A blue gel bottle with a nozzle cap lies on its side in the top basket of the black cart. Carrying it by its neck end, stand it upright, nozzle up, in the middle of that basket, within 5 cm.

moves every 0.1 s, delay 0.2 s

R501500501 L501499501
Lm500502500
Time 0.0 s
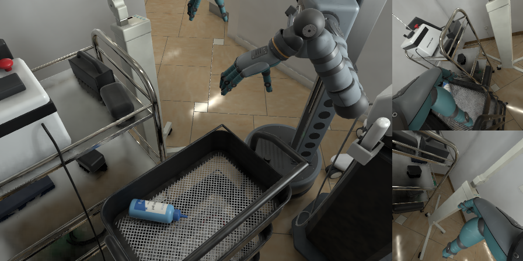C549 R510630489500600500401500512096t515488623i521606624m504606625r487607622l472604602e552594551 L532630400500600500599500489096t515512623i521394624m504394625r487393622l472396602e597631385

Li498500500m500519499r500511501l500502501
Li496500500m500544485r500542494l502524507
Li495500500m501554462r502563467l506554496
Lm502540457r503549448l507560468
Li498500500m502516470r502522458l505537455
Lm501504488l501510466
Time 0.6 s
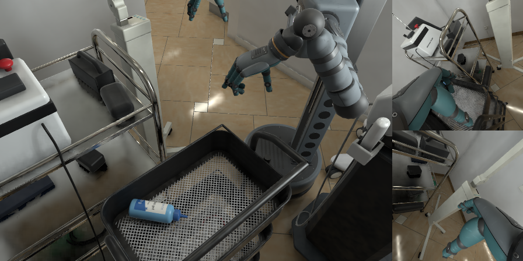C549 R510630489500600500401500512096t515488623i521606624m504606625r487607622l472604602e552594551 L532630400500600500599500489076t515512623i517395624m505448598r489451601l476439605e597631385

Lm500501494l500500486
Lm500500495r500500498l500498495
Lr500500498l500499497
L501500501m500500499r500500498l501500498
L500501500501499500500r500500498
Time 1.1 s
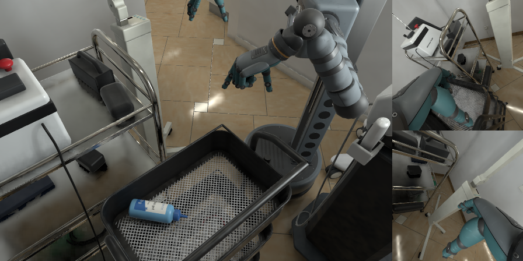C549 R510630489500600500401500512096t515488623i521606624m504606625r487607622l472604602e552594551 L532630400500600500599500489072t515512623i515394624m506456575r490461570l478461561e597631385

L499502499501498500500
L498502499501497500500
L497502499502497500500r500499499
L495503498503496500500e497503501
L494505497503495500500r500499499e497503500
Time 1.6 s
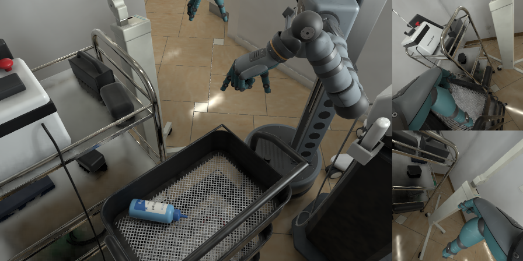C549 R510630489500600500401500512096t515488623i521606624m504606625r487607622l472604602e552594551 L531631399500600502600500492072t515512623i515394624m506456575r490461568l479461560e598631385

L494505497503495500500e497504501
R502499501 L493506497504495499500e497502500
L492507496504494499500e496502501
L491509495504493499500e495505501
L490509495504492500500e495505501
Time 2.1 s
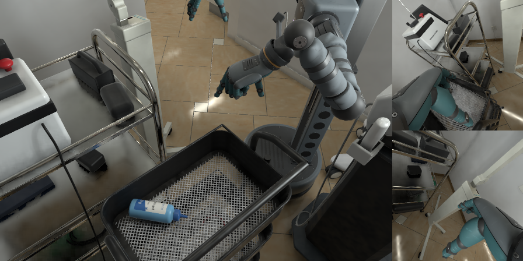C549 R510630489500600500401500512096t515488623i521606624m504606625r487607622l472604602e552594551 L527634397501600509600498501072t515512623i515394624m506456575r490460567l479461560e596632385

L490510495504492499500e497502500
L489511495504492499500e495503501
L488512495504492499500e494504501
L487512494504491499500e494504501
L487514494504491499500e494504501
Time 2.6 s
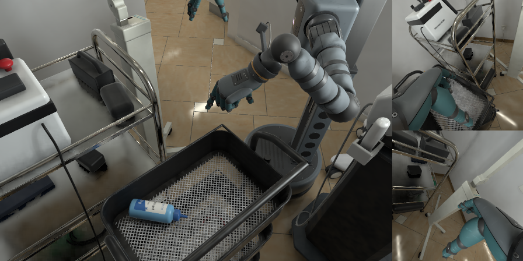C549 R510630489500600500401500512096t515488623i521606624m504606625r487607622l472604602e552594551 L519641394501598519598495518072t515512623i515394624m506456575r490460567l479461560e593635386

L487513494503491499500e495503501
L487515494503490499500e494502501
L487515494503490499500e494502501
L487516494502490499500e493502501
L486516494501490499500e490503502
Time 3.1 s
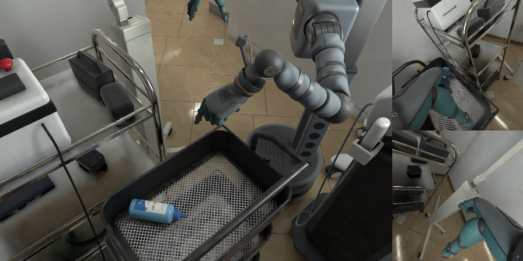C549 R510630489500600500401500512096t515488623i521606624m504606625r487607622l472604602e552594551 L512648390501597525594491533072t515512623i515394624m506456575r490460567l479461560e591637386

L486516493501490498500e491501502
L487516493501491499500e491501502
L488516493500491499500e492502502
L488516493499490499500e491500502
L489515492498490499500
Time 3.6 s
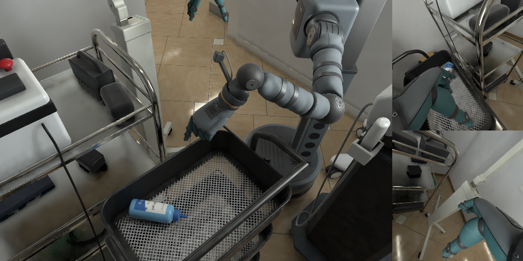C549 R510630489500600500401500512096t515488623i521606624m504606625r487607622l472604602e552594551 L503658386499596528586487550072t515512623i515394624m506456575r490460567l479461560e586638387

L490514492498491499500
L490513491497491500500e491500502
L490513491496492500500e491499502
L492511489496492500500e491498502
L493509489496492500500e492497502
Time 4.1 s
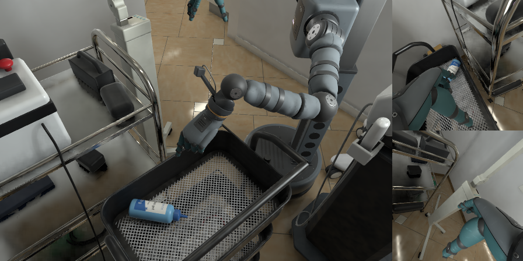C549 R510630489500600500401500512096t515488623i521606624m504606625r487607622l472604602e552594551 L496666381496597524575487565072t515512623i515394624m506456575r490460567l479461560e582637388

L493508489495492501500e492498502
L494507488494492501500e493498502
L495507488494493501500e493498502
L495505487495494501500e492497502
L496503487495494501500e492499503
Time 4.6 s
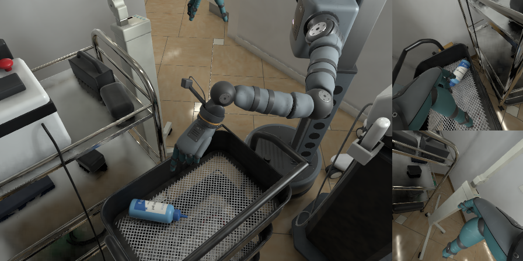C549 R510630489500600500401500512096t515488623i521606624m504606625r487607622l472604602e552594551 L491672373492599513563495577072t515512623i515394624m506456575r490460567l479461560e578635389

L497501486494494501500e493497502
L498502486494494501500e494496502
L499499486494495502500e495496501
L500499487494495501500e495498502
L500497487494495501500e494498502
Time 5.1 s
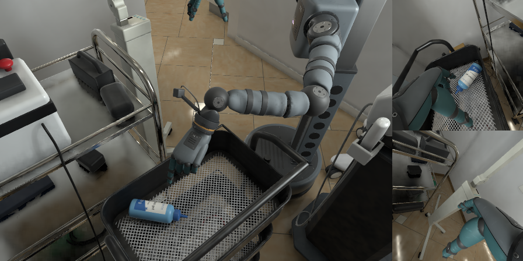C549 R510630489500600500401500512096t515488623i521606624m504606625r487607622l472604602e552594551 L488673365489599503555504583072t515512623i515394624m506456575r490460567l479461560e575633390

L500497488495496502500e495496501
L500497489495497502500e496497501
L501497490495497501500e496497501
L501496491496497501500
L501496492496497501500
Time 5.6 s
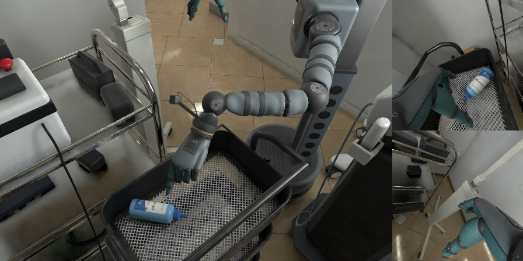C549 R510630489500600500401500512096t515488623i521606624m504606625r487607622l472604602e552594551 L487672357487599492548514586072t515512623i515394624m506456575r490460567l479461560e574631390

L502497493496498501500
L502497494497499501500e497497500
L502497495498499501500e497495500
L501497497
L501498499499499500500
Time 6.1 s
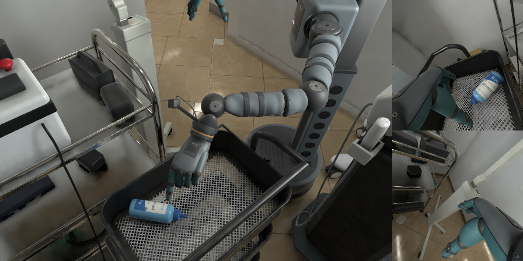C549 R510630489500600500401500512096t515488623i521606624m504606625r487607622l472604602e552594551 L487670352485598485545520587072t515512623i515394624m506456575r490460567l479461560e574630390

L501499501
hold
L502499501
hold
hold
hold
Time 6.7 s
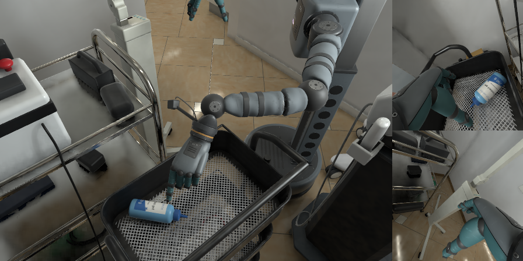C549 R510630489500600500401500512096t515488623i521606624m504606625r487607622l472604602e552594551 L487670351486598484544521587072t515512623i515394624m506456575r490460567l479461560e573629390

hold
L502498502
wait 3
L498516495500492502500t500495501i500505501
L494532490499485503500t500489502i500510502
L493535491499484503500t500488501i500512501
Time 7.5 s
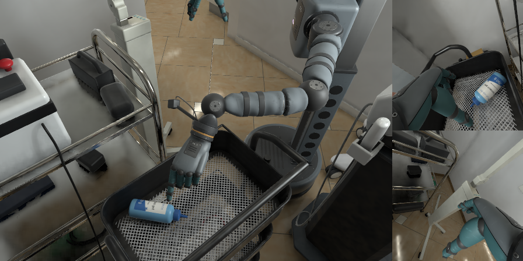C549 R510630489500600500401500512096t515488623i521606624m504606625r487607622l472604602e552594551 L487671351485597483542521588071t515512623i515395624m506456575r490460567l479461560e574629390

L496530493499486503500t500488500i500513500
L499525495499491502500t500490500i500511500
L501519498499496501500t500496500i500504500r500500499
L501509500t501481499i501518499m500500497r500500497l500499498
L501502501t500497500i500502500m500500499r500500499l500499500
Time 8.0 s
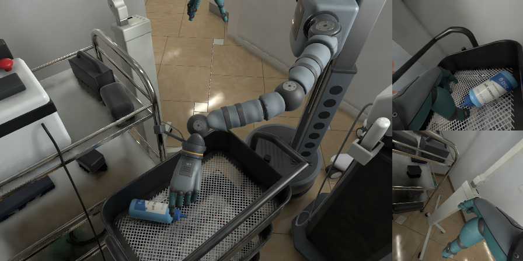C549 R510630489500600500401500512096t515488623i521606624m504606625r487607622l472604602e552594551 L484688346486597479519524595044t515494625i515414625m506456575r490460567l479461560e562635397

Lt500487499i500512499m500500499r500500499l500500499
Lt499506500i499492500m500500502r500500501l500500501
L502498501
Lm500500501
hold
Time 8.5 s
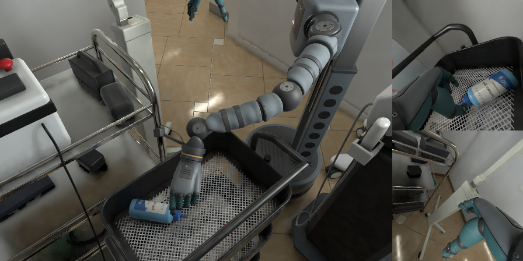C549 R510630489500600500401500512096t515488623i521606624m504606625r487607622l472604602e552594551 L484690346486597478518524595032t515486624i515421625m506457574r490460565l479461559e561637398

L501500502t500496500i500503500
L501505502t500495500i500505500
L501510501i500505500
L501515500t500496500i500505500
L500519500t501486498i501513498m500500497r500499498l500500498
L500518499t500499500i500503500m500500499r500499500l500501500
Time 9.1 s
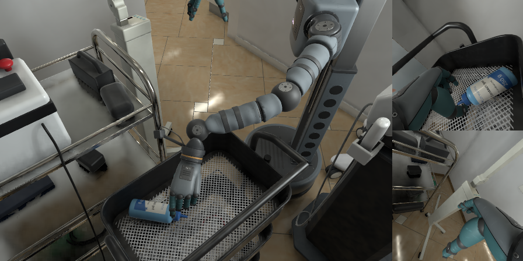C549 R510630489500600500401500512096t515488623i521606624m504606625r487607622l472604602e552594551 L484693346486597478518524595033t515486625i515420625m506457574r490460566l479461560e560638399

L501514499500499501500t500504500i500496500m500500501r500500501
L501510500
L501506500500500500500t500503500
L502502501
hold
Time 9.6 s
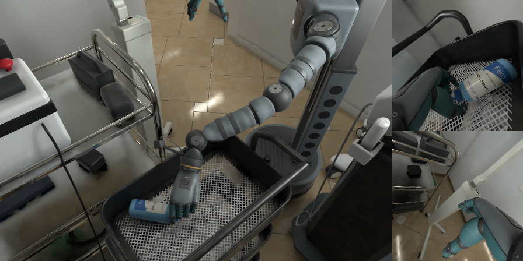C549 R510630489500600500401500512096t515488623i521606624m504606625r487607622l472604602e552594551 L483702344485596478518524595029t515484624i515422625m506457574r490460566l478462560e556643403

hold
hold
hold
L503498502
hold
hold
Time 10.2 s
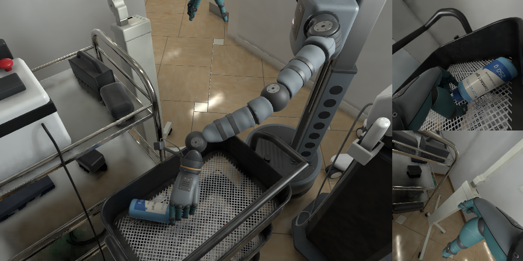C549 R510630489500600500401500512096t515488623i521606624m504606625r487607622l472604602e552594551 L483703344485597478518524595031t515485624i515421625m506457574r490460566l478462560e555643404

hold
Lt500494500i500504500
L503498502
Li500505500
L503498502t500496500i500504500
Lt500496500i500504500
Li500504500
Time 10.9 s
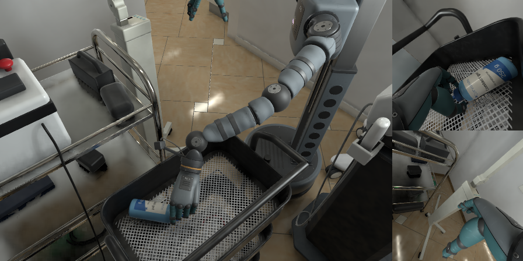C549 R510630489500600500401500512096t515488623i521606624m504606625r487607622l472604602e552594551 L483703344486597478518524595023t515479624i515425625m506457574r490460566l478462560e556643403

Lt500496500
Lt500501500i499503500
Lt501500500i499499500
Lt501489497i501510498m500500498r500500499l501499499
Lt502476493i503521494m500500497r500500497l501499497
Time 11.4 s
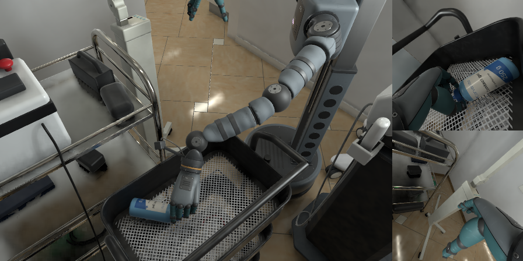C549 R510630489500600500401500512096t515488623i521606624m504606625r487607622l472604602e552594551 L484703344486597478518524595018t515476624i515429625m506457574r490460566l478462560e556643403

Lt503469489i505529489m500500497
Lt503471490i504528490m500500497r500500497l501500497
Li503529489m500500497r500500497
Lm500500497r500500497l500500498
Lm500500497r500500497l500500498
